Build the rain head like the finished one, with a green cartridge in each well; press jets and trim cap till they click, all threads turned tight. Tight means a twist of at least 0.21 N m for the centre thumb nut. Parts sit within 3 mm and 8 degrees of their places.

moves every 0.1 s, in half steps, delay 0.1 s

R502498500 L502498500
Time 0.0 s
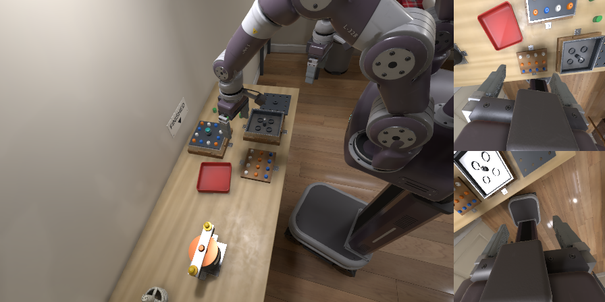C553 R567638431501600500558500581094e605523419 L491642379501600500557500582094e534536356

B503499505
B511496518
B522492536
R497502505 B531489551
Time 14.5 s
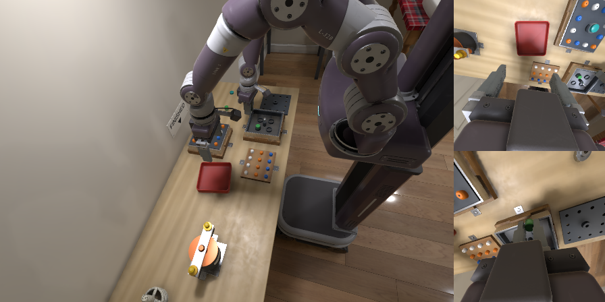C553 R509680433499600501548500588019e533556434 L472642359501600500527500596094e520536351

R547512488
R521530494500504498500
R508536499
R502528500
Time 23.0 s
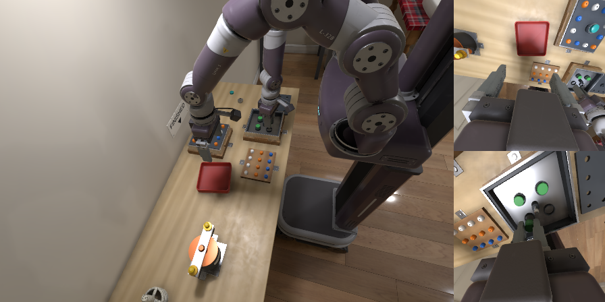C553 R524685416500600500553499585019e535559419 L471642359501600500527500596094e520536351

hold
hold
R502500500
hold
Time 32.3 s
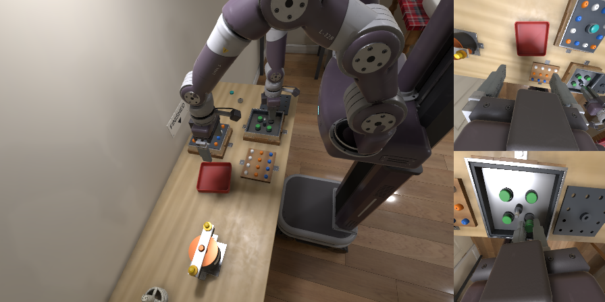C553 R528686427500600500503500600019e537559429 L472642359501600500527500596094e520536351

hold
hold
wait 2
R502500502
hold
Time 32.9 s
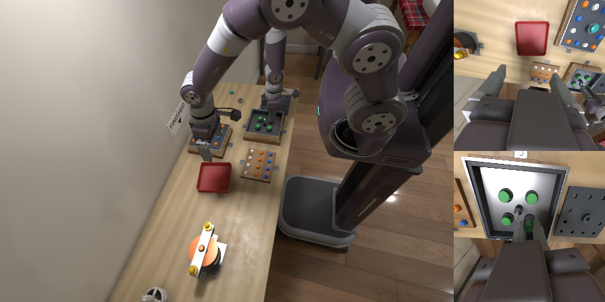C553 R528686427500600500503500600019e537560429 L472642359501600500527500596094e520536351

hold
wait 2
R500498500
hold
R500500500
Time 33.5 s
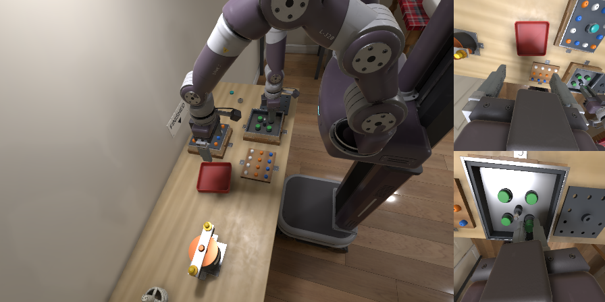C553 R528687427500600500503500600019e537560429 L472642359501600500527500596094e520536351

R500500500
hold
hold
R502504502
R502512502e502514502 Le498500498
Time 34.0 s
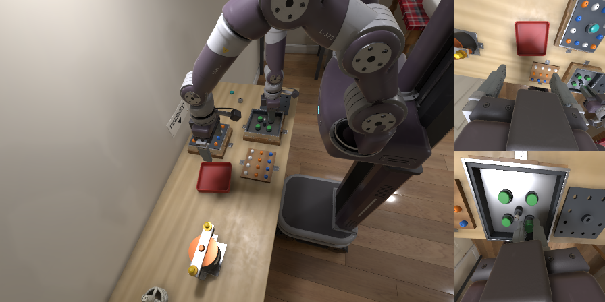C553 R528687427500600500503500600019e537560429 L472642359501600500527500596094e520536351

R502516500e502520500
R502516500e502518500 Le500502500
R502510500
hold
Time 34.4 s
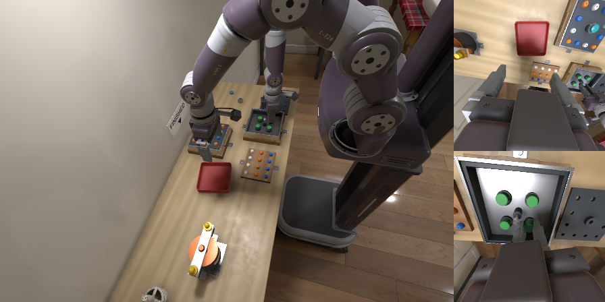C553 R528690427500600500503500600019e537563429 L472642359501600500527500596094e520536351

hold
hold
R502510502
R502514502
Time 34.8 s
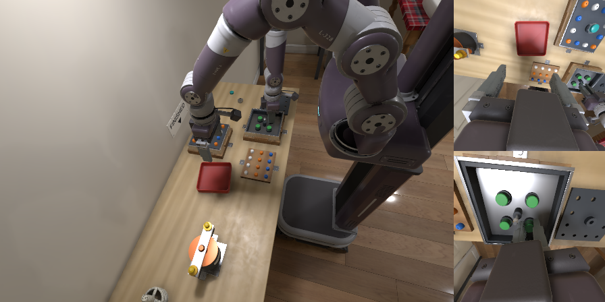C553 R528690427500600500503500600019e537563429 L472642359501600500527500596094e520536351

R502514502
R502514502
hold
hold
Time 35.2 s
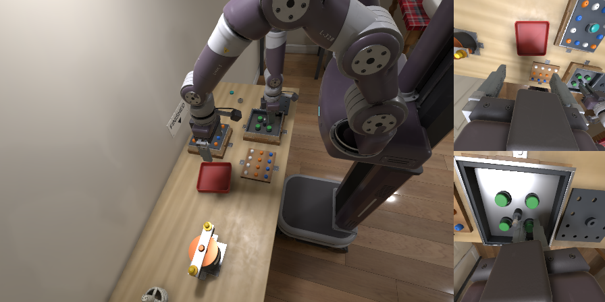C553 R528691427500600500503500600019e537564429 L472642359501600500527500596094e520536351

R502506502
R502500502500500500511
hold
hold
R504498499
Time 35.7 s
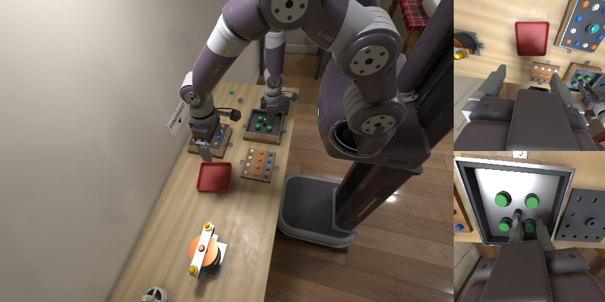C553 R528691428500600500503500600030e537564429 L472642359501600500527500596094e520536351

R504494499
R502484500
R500472502
R503470504e501472504 Le498500500
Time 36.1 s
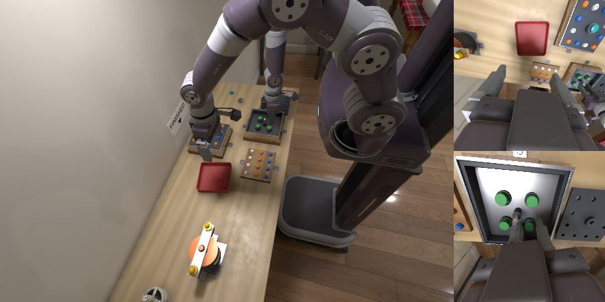C553 R528689428500600500503500600030e538561429 L472642359501600500527500596094e520536351

R504474511500502500520e500474510
R512486536500506500500e495486529 Le496500501
R519494564500512500500e501494555
R525502585500518500500e509500574
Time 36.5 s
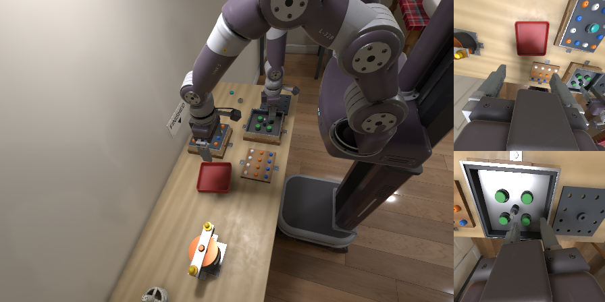C553 R529684433500600500506500600050e538557436 L472642359501600500527500596094e520536351

R527506599500518500500e509506588
R530510602500518500500e501510597 Le498502500
R527514599500518500500e504514595
R522526581502518500500e508528580
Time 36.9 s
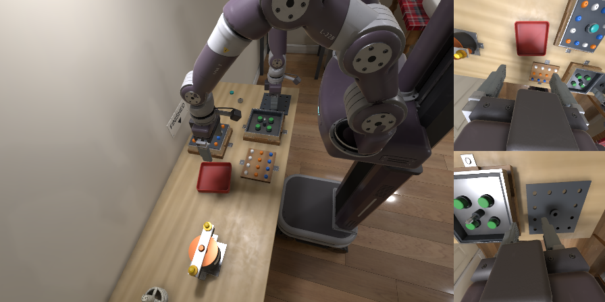C553 R535686453500600499520501598050e539559456 L472642359501600500527500596094e520536351

R516536558502516500500e506536558
R512534532502510500500 Le498500500
R504524511
R502512500
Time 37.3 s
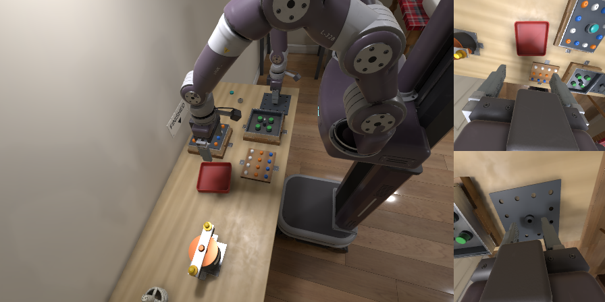C553 R538693464500600499529501596050e540566464 L472642359501600500527500596094e520536351

R502504498
hold
L502498500
hold
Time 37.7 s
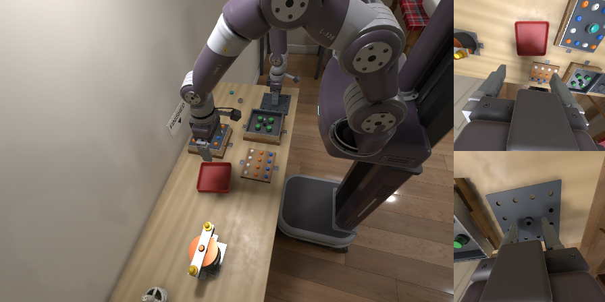C553 R538694464500600500529500596050e539567464 L472642359501600500527500596094e520536351

hold
R502508498
R502516498
R500516498
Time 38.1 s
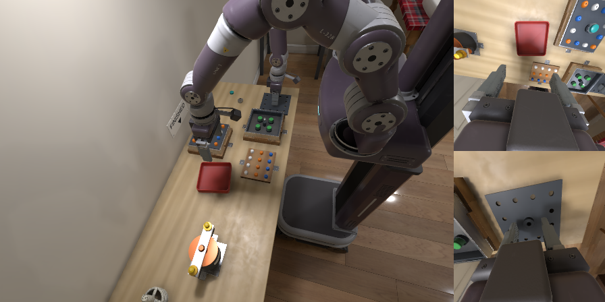C553 R538696464500600500529500596050e539569464 L472642359501600500527500596094e520536351

R502512500
R502506500
hold
hold
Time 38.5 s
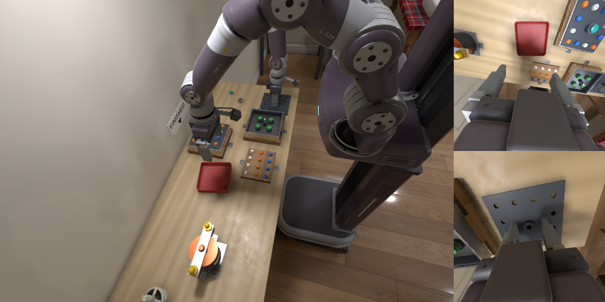C553 R538698464500600500529500596050e538570465 L472642359501600500527500596094e520536351

R502500500500500502460
R502500500500500502460
R502500500500500500465
hold
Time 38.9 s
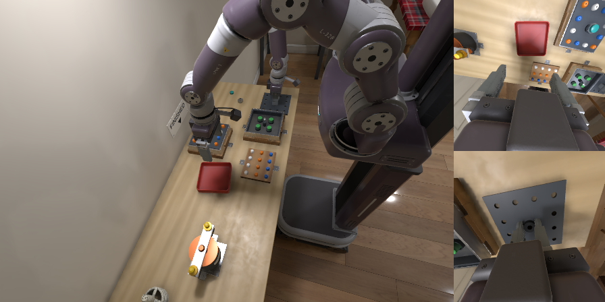C553 R538698464500600500529500596023e538571465 L472642359501600500527500596094e520536351

hold
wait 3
R502486500
R502468498
R499442492
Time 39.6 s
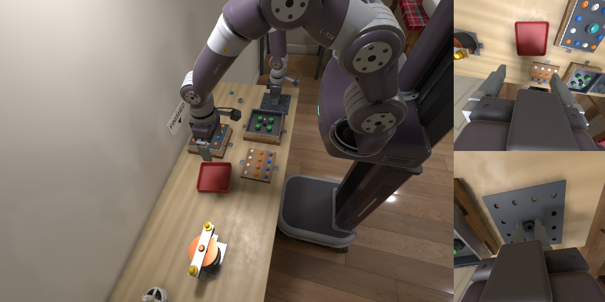C553 R538696464500600500529500596023e539568464 L472642359501600500527500596094e520536351

R495424483
R483422462e506428454 Le498504500
R474430442e490434441 Le500504500
R467448427e484452432 Le500504500
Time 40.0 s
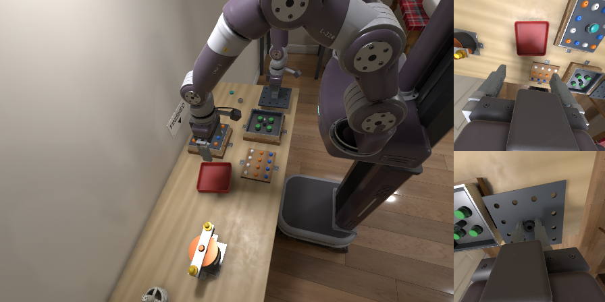C553 R535681458500600500529500596023e540552455 L472642359501600500527500596094e521536351

R462462419
R462470419
R462476423
R469492436
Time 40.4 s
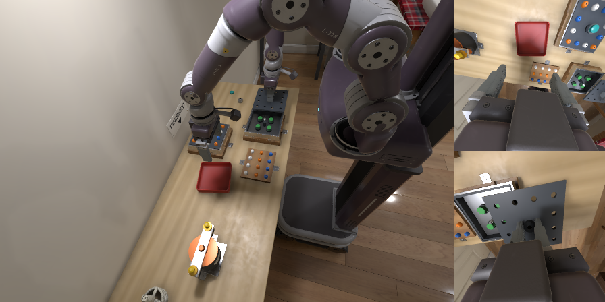C553 R527673442500600500529500596023e538546439 L472642359501600500527500596094e521536351

R477510451
R487518472
R496518490
R502512498
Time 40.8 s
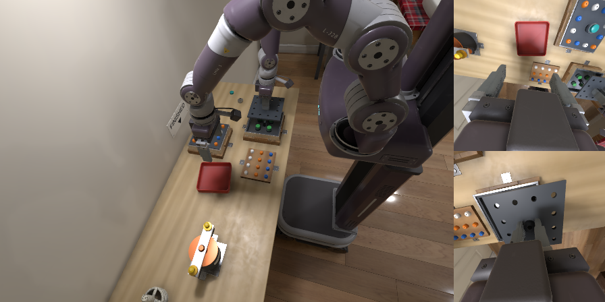C553 R522676433500600500529500596023e535550434 L472642359501600500527500596094e521536351

Re474502500
Re476498500
Re476496502
Re476498502
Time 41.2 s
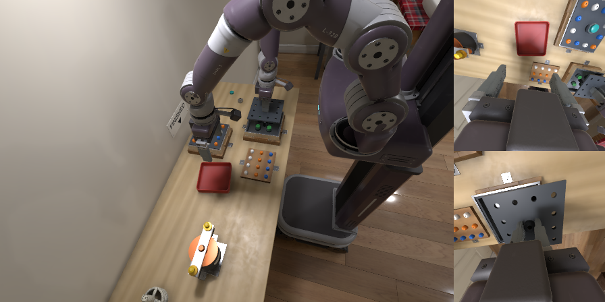C553 R523677433500600500529500596023e535550434 L472642359501600500527500596094e521536351

Re476498502
Re476498502
Re476498502
Re476498502
Re476498502
Re476498502
Re476498502
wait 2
R500498490
R496498478
R494500465
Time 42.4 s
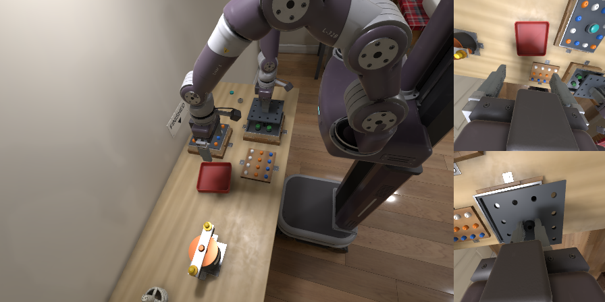C553 R522677431500600500529500596023e535551432 L472642359501600500527500596094e521536351

R493500459
R496500466
R496500478
R498500490
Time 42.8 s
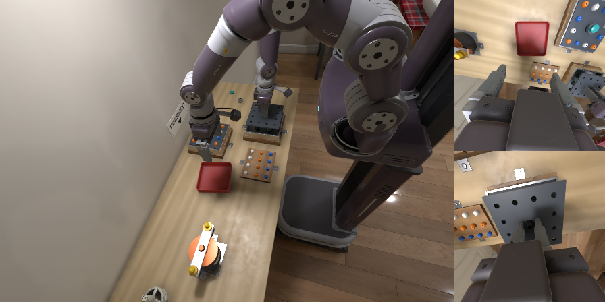C553 R520677424500600500529500596023e535551426 L472642359501600500527500596094e521536351

R502502498
R502508500
R502510502
hold
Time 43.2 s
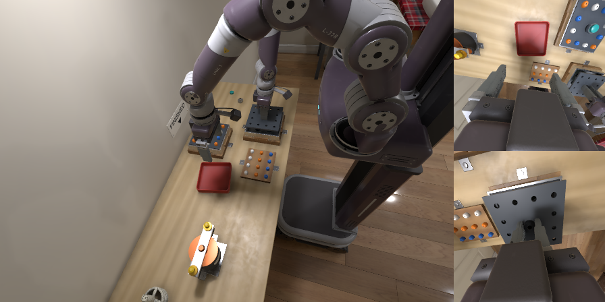C553 R520679423500600500529500596023e534553426 L472642359501600500527500596094e521536351

R502500500
hold
hold
R502506502500498500500
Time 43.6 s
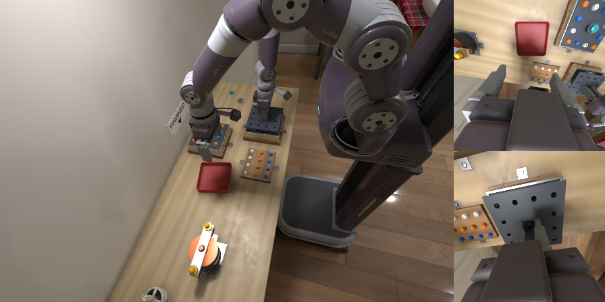C553 R520680423500600500529500596023e533553426 L472642359501600500527500596094e521536351

R504516501
R504518501
R502514500
R502510500
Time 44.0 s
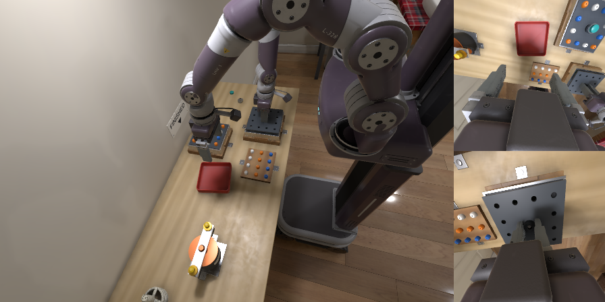C553 R521683423500600500528500596023e532557425 L472642359501600500527500596094e521536351

R502508500
R502506502
R502506502
R502504502500500500500
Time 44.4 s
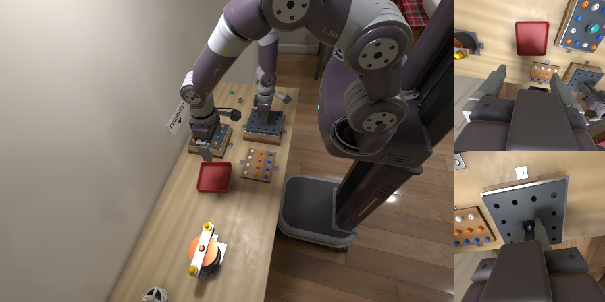C553 R521685423500600500528500596023e531559425 L472642359501600500527500596094e521536351

hold
hold
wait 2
R502500500
Re475500498
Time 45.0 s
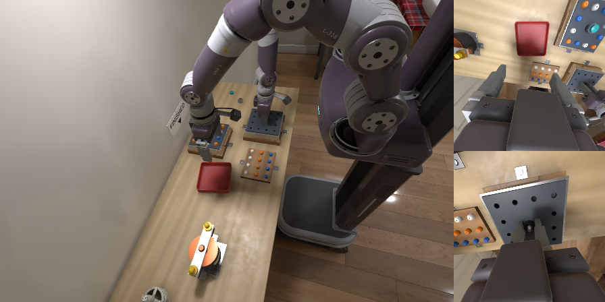C553 R521686423500600500528500596023e531559425 L472642359501600500527500596094e521536351

R502500500e475500498
Re480500499
Re482500501
Re481500497
Re482500501
Re482500501
Re482500501
Re482500501
Re484502499
Re484502499
R502498502
hold
R502498500500500500517
hold
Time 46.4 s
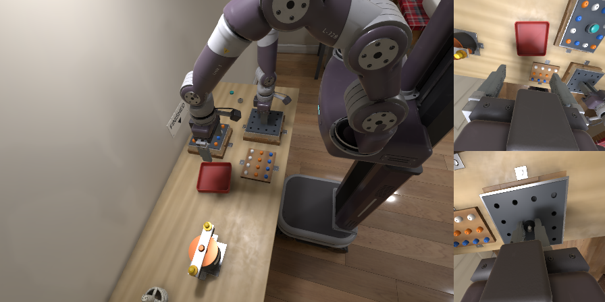C553 R520686423500600500528500596023e530559425 L472642359501600500527500596094e521536351

hold
R502498502
R502496502
R502484502e513488504 Le498500500
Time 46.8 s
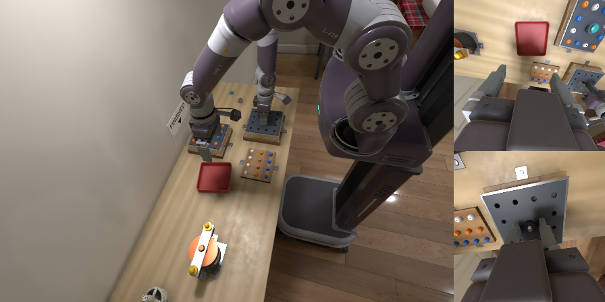C553 R520685423500600500528500596040e530559425 L472642359501600500527500596094e521536351

R502472500e519478503
R502468502
R501470508500496500512
R491482528500478500500
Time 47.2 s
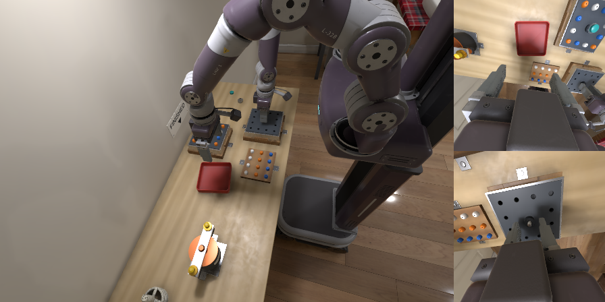C553 R520679424500600500527500596040e534553426 L472642359501600500527500596094e521536351

R476496551500460500500
R464510573500448500500
R460518586500440500500
R459520590502438500500
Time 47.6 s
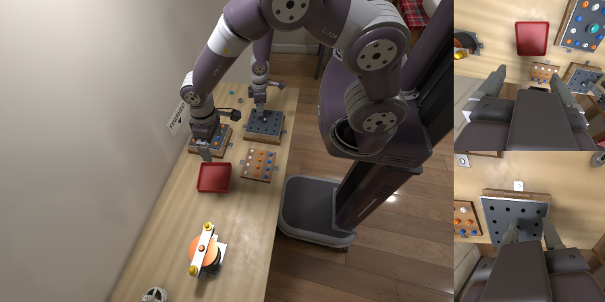C553 R513681438500600499491501600052e531556438 L472642359501600500527500596094e521536351

R459520592502440502500
R457520593502440502500
R457520591502438500500
R457520591502438500500
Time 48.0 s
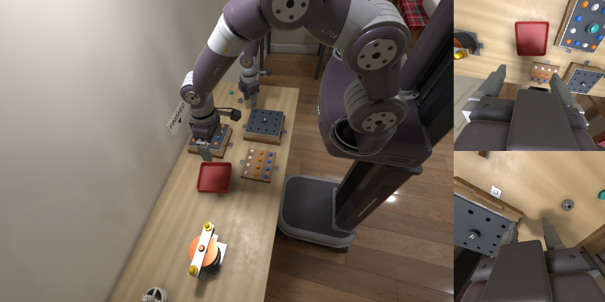C553 R503685457501600499448501585052e529563452 L472642359501600500527500596094e521536351

R458522588502438502500
R464524575502440502500
R473526557502446502500
R485526533502466502500
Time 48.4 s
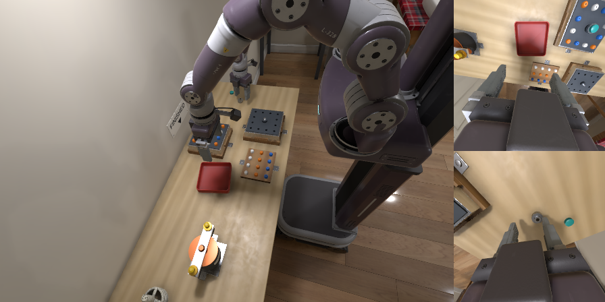C553 R495691473501600499416501555052e527572462 L472642359501600500527500596094e521536351

R496520513
R500510502
R502502500
hold
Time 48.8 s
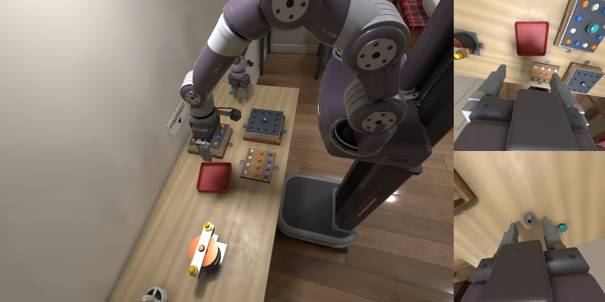C553 R495694475500600499414501550052e527575463 L472642359501600500527500596094e521536351

hold
hold
R499506496
R497514494
R497518494
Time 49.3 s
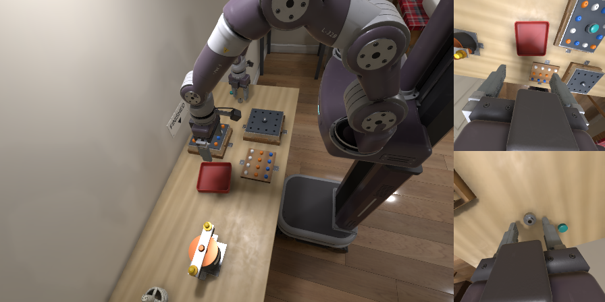C553 R494695474500600499414501550052e526577463 L472642359501600500527500596094e521536351

R499518496
R502516498
R502514500
hold
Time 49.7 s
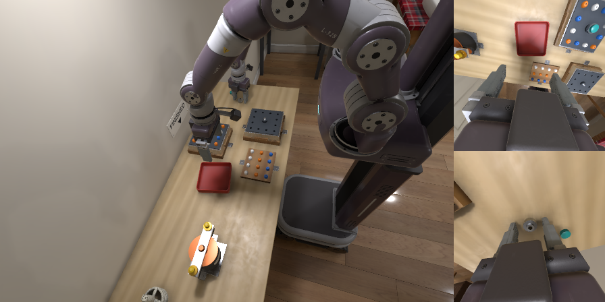C553 R494699474500600499414501550052e526581463 L472642359501600500527500596094e521536351

hold
hold
R500498500500500500460
R500500500500500500460
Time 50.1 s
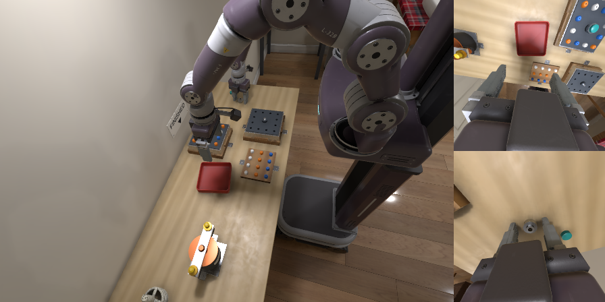C553 R494700474500600499414501550051e526581463 L472642359501600500527500596094e521536351

R502500500500500500462
hold
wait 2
R503484495502492502500
R508468488502482502500
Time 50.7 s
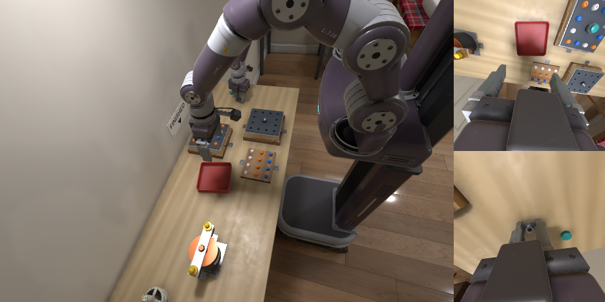C553 R494700474500600500413501550026e526580462 L472642359501600500527500596094e521536351

R520454464500458500500
R532448440500436498500
R540452424500426498500
R544458415500426498500
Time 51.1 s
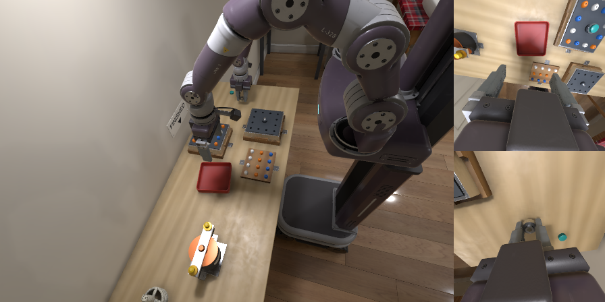C553 R498690465500600501401499516026e528568455 L472642359501600500527500596094e521536351

R546462415500426498500
R546464415498426498500
R546464413498426498500
R548464413500424500500
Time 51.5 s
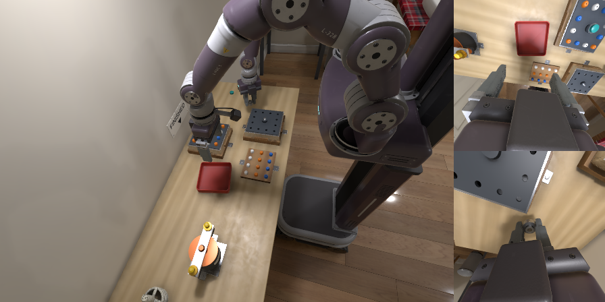C553 R508682447500600500408500462026e531557442 L472642359501600500527500596094e521536351

R546466415500424500500
R545470417498424498500
R539486430498426498500
R529502446500430498500
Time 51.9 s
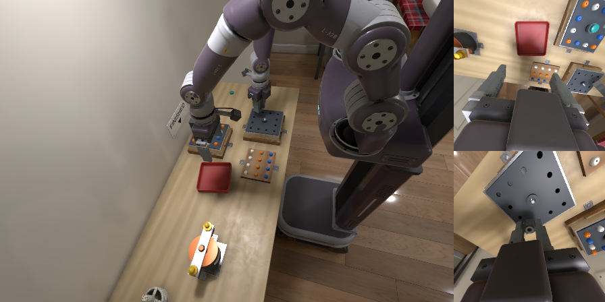C553 R517676429500600500443500418026e535550429 L472642359501600500527500596094e521536351

R517512469500456498500
R508518488
R504514499
hold
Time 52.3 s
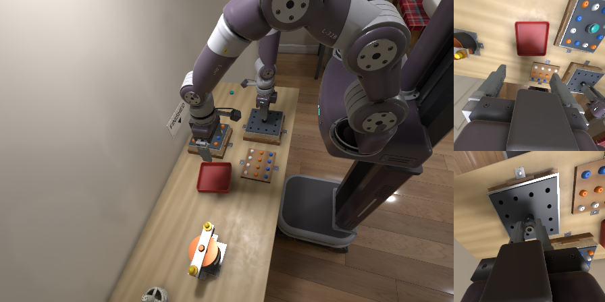C553 R520679423501600500466500406026e535553426 L472642359501600500527500596094e521536351

hold
hold
hold
hold
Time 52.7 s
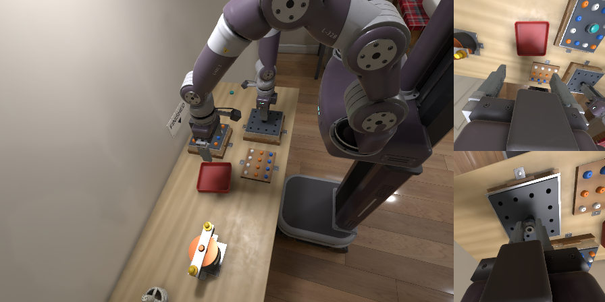C553 R520679423501600500466500406026e535553426 L472642359501600500527500596094e521536351

hold
R500502500
R500506500
R502510500
R502510502
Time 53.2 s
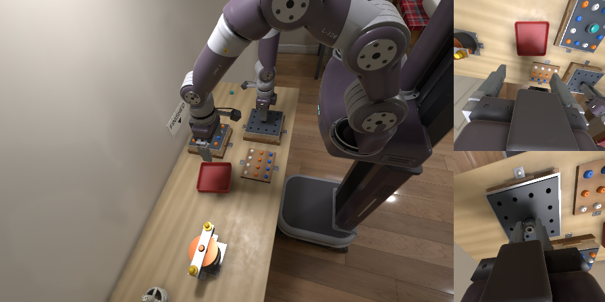C553 R520680423501600500466500406026e534554426 L472642359501600500527500596094e521536351

R502506502500498502500
hold
hold
hold
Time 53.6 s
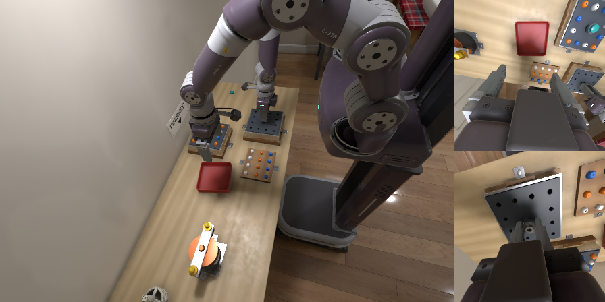C553 R520681423500600500467500406026e533555426 L472642359501600500527500596094e521536351

R502500500500550500500
R502502500498600500500
R502500500498616500500
R502498502500616500500e498502498
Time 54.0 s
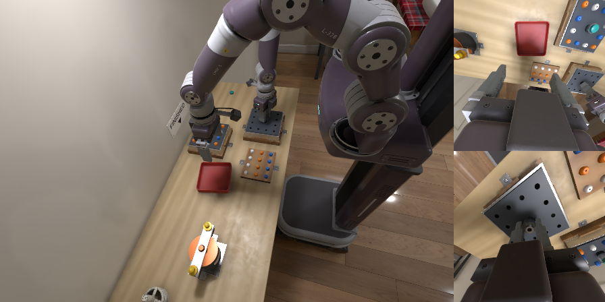C553 R520682423500600500420500440026e533556426 L472642359501600500527500596094e521536351

R502498502500616500500
R502498500500618500500
R502498500500618500500e502502500 Le498498500
R502498500500620500500
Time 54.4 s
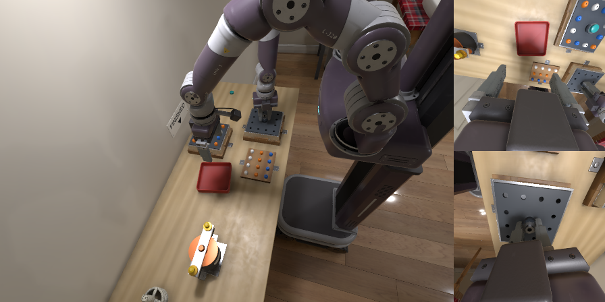C553 R520682423500600500403500522026e533556426 L472642359501600500527500596094e521536351

R502498500500620500500
R502498500498618500500e500502500 Le498500500
R502498500498618500500e502502500
R502498500500620500500
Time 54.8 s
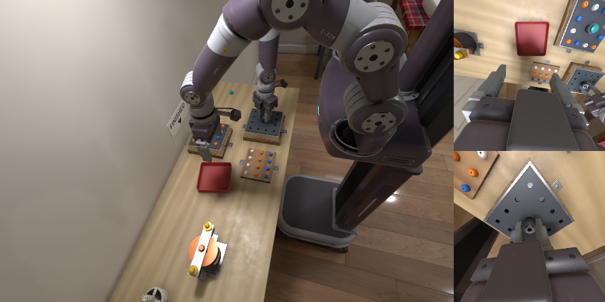C553 R520682423500600500456500590026e533556426 L472642359501600500527500596094e520536351

R502498500498618498500e500502500 Le498498500
R502498500498616498500e504502499
R502498500500616498500e504502499 Le502506500
R500498500500618500500
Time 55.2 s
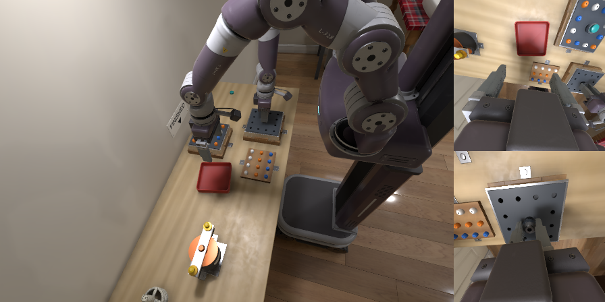C553 R521682423501600500541500591026e532556426 L472642359501600500527500596094e520536351

R500498500498620500500
R500498500500618500500e496500499
R500498500500616500500
R500498500500616500500e495500497
